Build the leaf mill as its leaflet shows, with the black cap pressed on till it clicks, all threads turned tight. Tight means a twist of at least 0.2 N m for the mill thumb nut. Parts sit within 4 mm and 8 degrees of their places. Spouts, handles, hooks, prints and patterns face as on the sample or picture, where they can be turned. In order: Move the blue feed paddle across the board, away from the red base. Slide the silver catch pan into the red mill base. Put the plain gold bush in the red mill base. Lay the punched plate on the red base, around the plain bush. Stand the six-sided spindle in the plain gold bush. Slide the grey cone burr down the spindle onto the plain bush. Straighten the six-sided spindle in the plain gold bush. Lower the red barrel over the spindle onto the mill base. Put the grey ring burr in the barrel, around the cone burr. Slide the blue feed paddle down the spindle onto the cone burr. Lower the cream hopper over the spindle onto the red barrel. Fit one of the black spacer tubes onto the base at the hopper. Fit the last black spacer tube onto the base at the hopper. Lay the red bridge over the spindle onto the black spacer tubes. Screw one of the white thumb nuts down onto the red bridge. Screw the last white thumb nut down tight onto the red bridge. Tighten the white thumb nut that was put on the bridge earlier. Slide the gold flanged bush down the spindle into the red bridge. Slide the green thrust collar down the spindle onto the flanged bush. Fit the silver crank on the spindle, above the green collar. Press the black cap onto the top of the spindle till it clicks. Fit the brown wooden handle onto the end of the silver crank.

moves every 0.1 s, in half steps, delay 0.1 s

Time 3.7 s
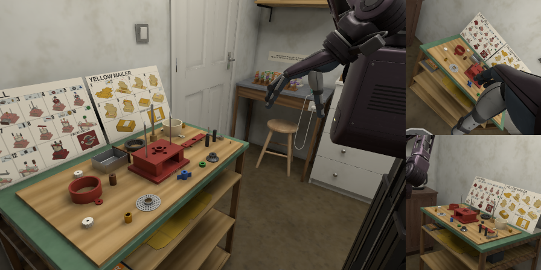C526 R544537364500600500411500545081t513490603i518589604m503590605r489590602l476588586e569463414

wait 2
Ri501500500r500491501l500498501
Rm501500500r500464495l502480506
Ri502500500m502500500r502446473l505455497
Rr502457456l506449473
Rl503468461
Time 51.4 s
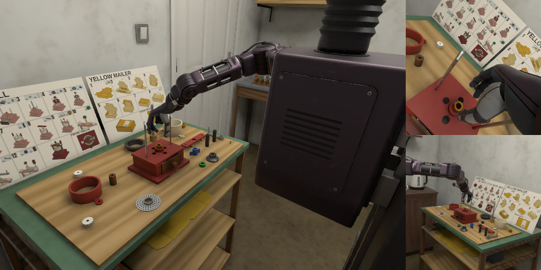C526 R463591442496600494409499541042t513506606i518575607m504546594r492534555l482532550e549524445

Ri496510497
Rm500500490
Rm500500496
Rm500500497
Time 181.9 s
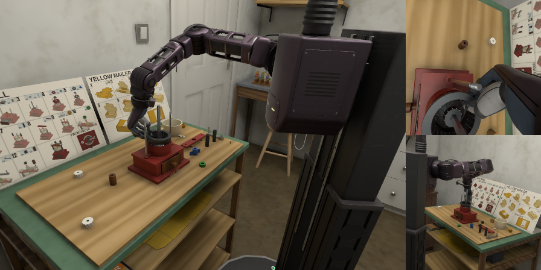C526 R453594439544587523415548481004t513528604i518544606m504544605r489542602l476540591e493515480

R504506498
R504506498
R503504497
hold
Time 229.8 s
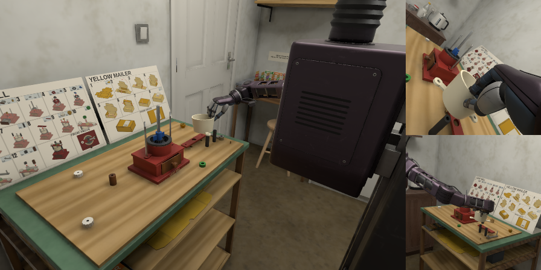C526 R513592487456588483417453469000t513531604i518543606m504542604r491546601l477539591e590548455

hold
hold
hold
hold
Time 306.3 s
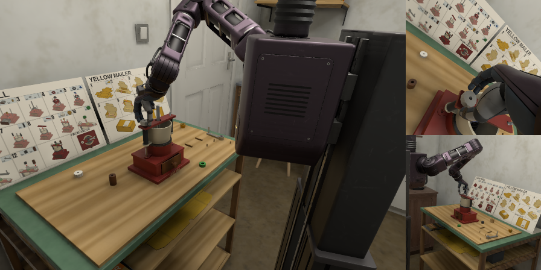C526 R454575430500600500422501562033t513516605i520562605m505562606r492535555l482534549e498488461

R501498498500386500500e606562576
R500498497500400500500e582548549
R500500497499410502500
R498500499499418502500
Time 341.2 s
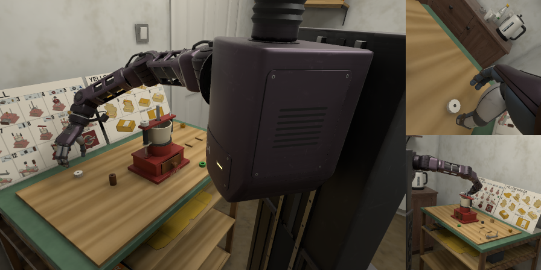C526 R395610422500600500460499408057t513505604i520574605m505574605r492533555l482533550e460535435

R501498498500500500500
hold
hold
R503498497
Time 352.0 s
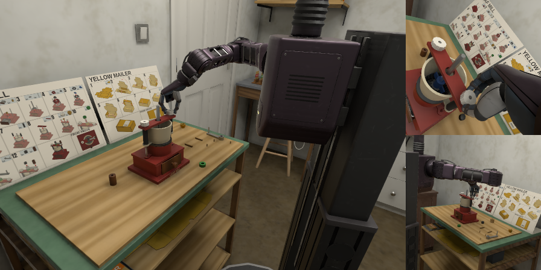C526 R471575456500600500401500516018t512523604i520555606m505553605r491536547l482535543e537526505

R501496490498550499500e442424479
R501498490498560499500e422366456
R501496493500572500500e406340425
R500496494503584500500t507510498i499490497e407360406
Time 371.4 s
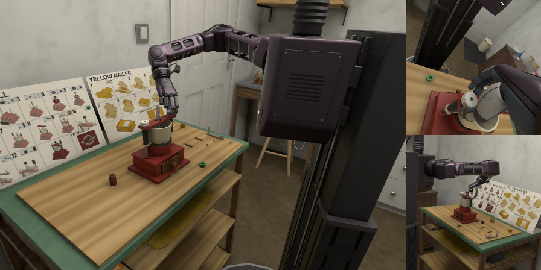C526 R472575455500600500547500412031t513517604i520562605m505561605r492533556l482533550e518515496

Rt500504500i500497500m500495500
Rt500499500i500497500
Ri500497500m500500501
Ri500497501m500501500
Ri500497501
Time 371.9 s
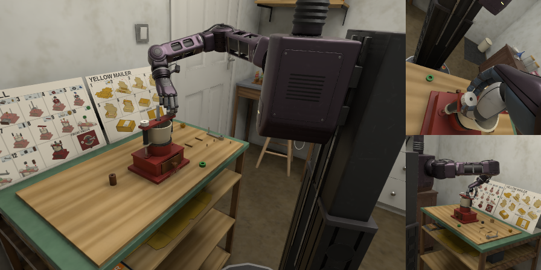C526 R472575455500600500547500412024t512520604i520556605m505556606r492533556l482533550e518514496

Ri500496500
Rt500503500i500498499m500498499
Rt501507499i500497499m500495499r500501498l500500499
Rt501506499m500496499r500500497l500500498
Rt500506499i499496499m500496499
Rt500506499r500500498l500500498
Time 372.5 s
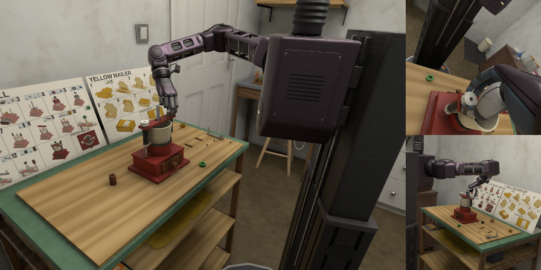C526 R472575455500600500547500412021t513521604i520554606m505556605r492534554l482533549e518514496

R500498497500508500500t500508498i499495498m500495498r500500498l501500498
R500498497500546500500r500500498e532498517
R498498499500588500500r500500498l501501498
R498498499500616500500t501508498i499495499r500500498e586492538
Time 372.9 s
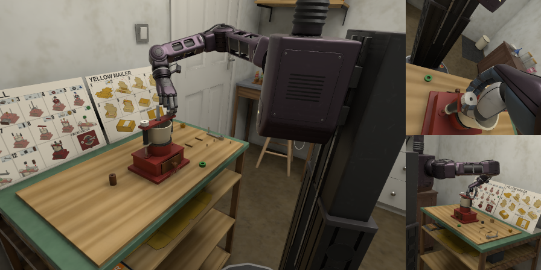C526 R472575455500600500537500407020t512522604i520554605m506555605r492533552l482533546e520514497

R498498499500620500500t501509498i499494499m499494498r500500498l500500498
R498498499500614500500t501510498i499493498r500501498l500500498e580502527
R500500500500604500500
R500500500499598502500m500493498r500501499l500501499
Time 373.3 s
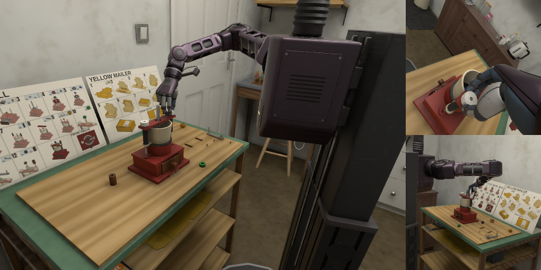C526 R471575455501600501461501408020t513522604i520554605m505555605r492534549l482534544e536514504

R501498498499592502500r500501499e536512507
R501498498500590500500
R500500500500594500500
R500500500502598501500
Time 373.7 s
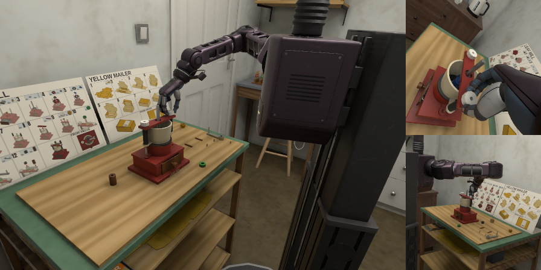C526 R471575455501600500413501450020t512523604i521554605m505556605r492535548l482535543e543515505

R500498500502606501500r499501499
R500498500502614501500e423490479
R500500497500618500500e395460460
R501500496500616500500e375402427
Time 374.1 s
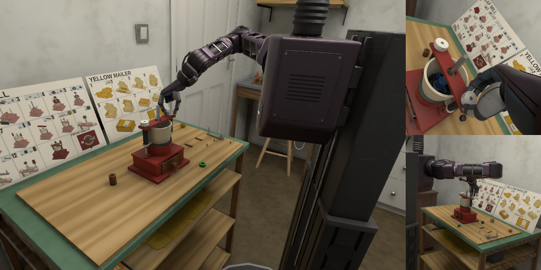C526 R471575455501600500402501519020t513523604i521555605m505555605r491536547l482535543e535515503

R503498497500614500500e374366394
R503498500503618500500e387372374
R503498500504622498500e407408375
R504498501501622498500e430434385
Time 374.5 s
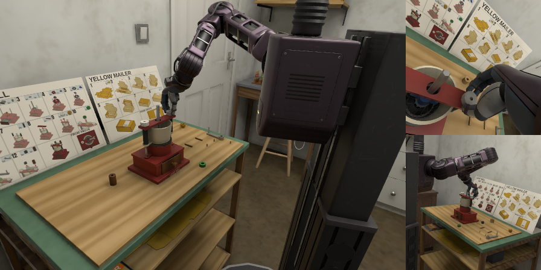C526 R471575455500600499444501583019t512523604i521554605m505555605r491536547l482535543e511494486

R504498498500608500500t503510497e450448399
R504498498500566500500
R503498497500526500500
Rt501508498i498495499m500496498
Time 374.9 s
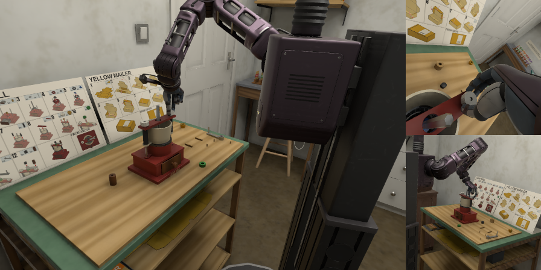C526 R471575455500600500510500599019t513522604i521554605m505554605r491536547l482535543e501484467

Rt501507498
Rt501507499i499496499m500497499
Rt500503500i500498500m500499500
Rt500499500i501500500m500501500
Rt500498500i500502500m500502500
Rt500496500i500504500m500504500
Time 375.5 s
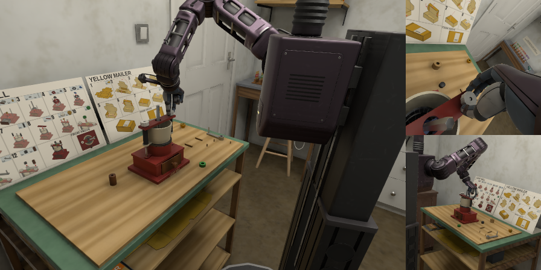C526 R471575455500600500512500599022t513520604i521555606m505556605r491536547l482535543e500484467

Rt500495500i499507500m500507500r500499502l500499502
Rt500497500r500499503l500499503
Rm500503500r501497504
Rr500499505l501499504
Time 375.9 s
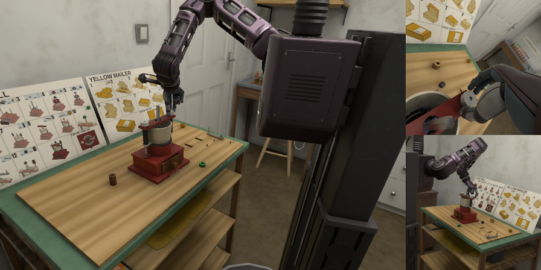C526 R471575455500600500512500599033t513516604i520562606m505562605r491535550l482534545e500484467

R501500498500468500500
R501500498500422500500r500501503l500500503
R501498498500390500500r500500502e546502560
R503498497502380501500l500500501e562522588
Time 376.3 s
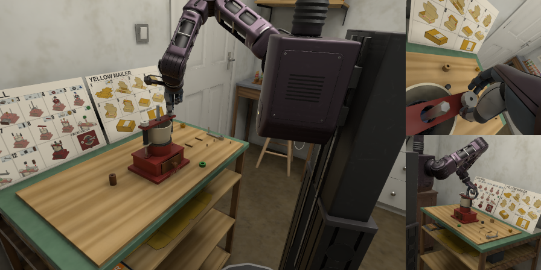C526 R471575456500600500479500598034t513516604i520562606m505562605r492534554l482533549e503483469

R500498497502380501500e580546609
R500500497499378502500e602560614
R500498497499380502500e617568606
R503498497500380500500
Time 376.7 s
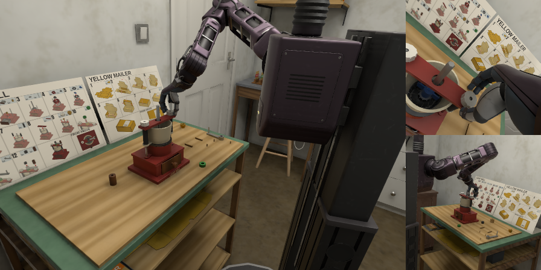C526 R471575455501600499414501550034t513516604i520562606m505562605r492534555l482533550e518490488

R501498498502388501500
R500500497499400502500
R498500499499410502500
R497498497499418502500
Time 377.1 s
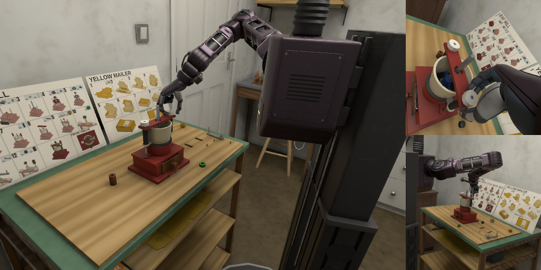C526 R472575455501600500402501479034t513516604i520562606m505562605r492534555l482533550e537501501

R497498497500424503500e513522509
R498498499502428501500e503534508
R500500500500422500500e495550509
R501500498500412500500e482556506
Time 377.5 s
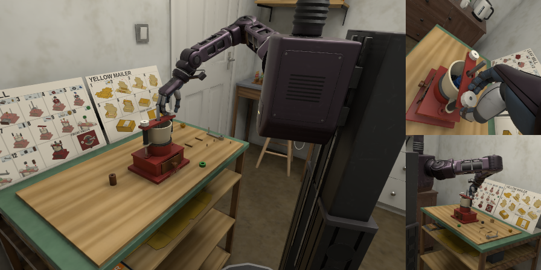C526 R471575455500600501425501434034t513516604i520562606m505562605r492534555l482533550e540506503

R501500496500404500500
R501500496500392500500
R500498494500382500500
R501498496499378502500e414500465
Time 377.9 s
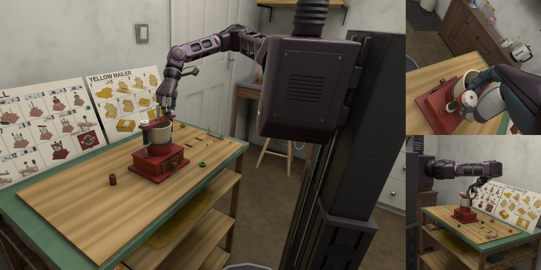C526 R472575455500600501484501401034t513516604i520562606m505562605r492534555l482533550e533514503

R501498496499386502500
R503498497500424500500
R503500497
hold
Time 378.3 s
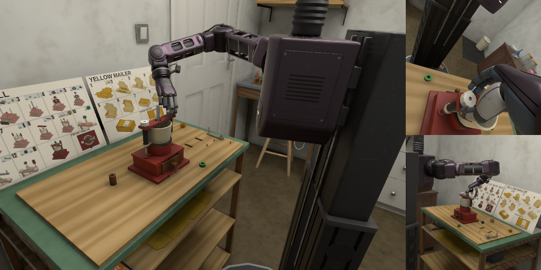C526 R471575455500600499546500411034t513516604i520562606m505562605r492534555l482533550e518515496

hold
R501498498500500500500
hold
hold
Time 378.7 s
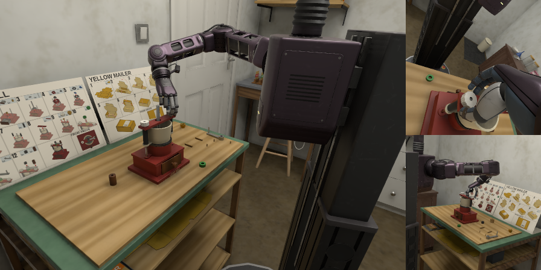C526 R472575455500600500547500412034t513516604i520562606m505562605r492534555l482533550e518515496

Rt500505500i500494500m500495500
hold
Rt500505500i500494500m500495500
Rt500504500i500494500m500495500
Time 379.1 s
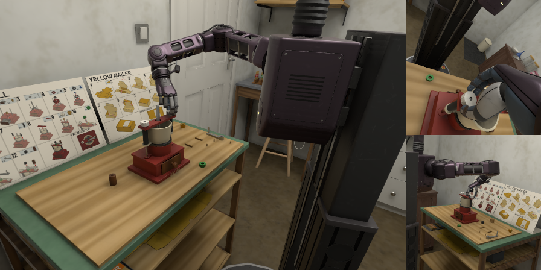C526 R471575455500600499547500412025t513520604i520557606m505558605r492534555l482533550e517515496

Rt500499500i500494500m500495500
Ri500498500m500494500
Rt500504499i500497499m500499499
Rt501511498i499496498m500498498r500500499l501500499
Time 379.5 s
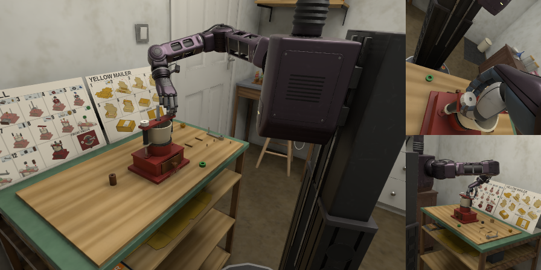C526 R472575455500600500547500412022t513519605i520554606m505554606r492534555l482533550e517515496

Rt501513497i499494498m500497498r500500497l501500498
Rm500496498
R503500497500524500500i499493498m500495498l501500498
R503500497502568501500r500500498l500500498e553494527
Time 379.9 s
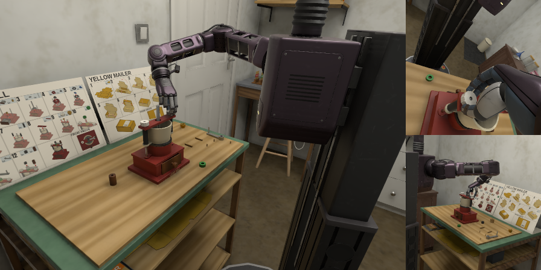C526 R471575455500600500546500411020t513522604i520554606m505554605r492534553l482533548e518515496

R501498498502604501500i499493498r500500498
R501498498500620500500t502511497r500500498l500500498e586492535
R501500498498618499500t502512497i499492498m500494498r500500498
R501500498500606500500r500500498l500501498
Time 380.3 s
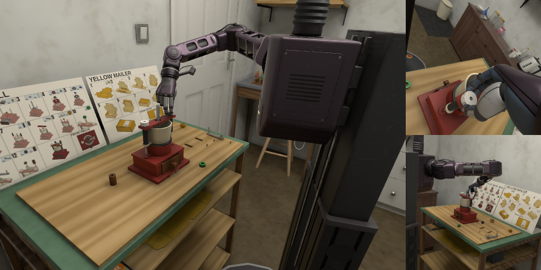C526 R471575455500600501479501402019t512522604i520554606m505555605r492533551l482533546e530514502

R501500498500598500500t503511497r500501498
R501500498500590500500
R501500498499586502500e529512506
R503500497500584500500r500501499l500501499e518530507
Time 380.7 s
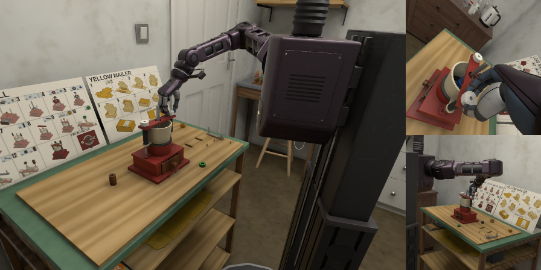C526 R471575455501600500423501436019t512522604i521554606m505555605r492534548l482534544e541512505

R501500498500592500500
R501500498502602501500
R501500498502612501500
R501500498502618501500t504511498r500501499
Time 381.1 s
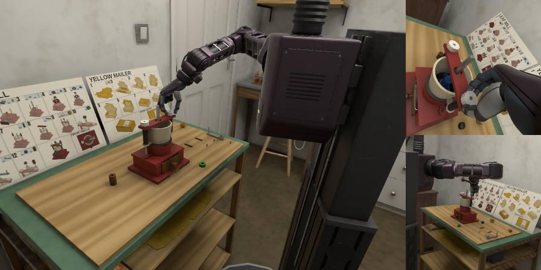C526 R471575455501600499400501495019t512523604i521554606m505555605r492535548l482535543e541516505

R501500496500612500500e396458458
R501500496501600498500e386398431
R501498498504596498500e390368408
R503498500504606498500e395380386
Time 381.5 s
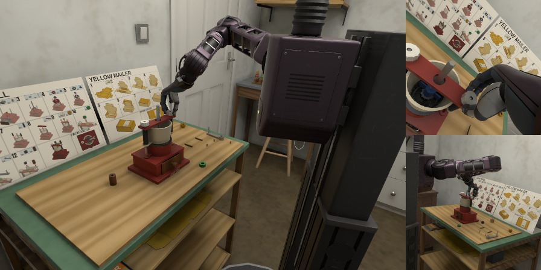C526 R471575455500600498422501563019t512522604i521554606m505555605r492536547l482535543e523507498

R503498500504614498500e409410382
R503500500504620498500e425430382
R503500500503614497500e441444388
R501498498503576500500
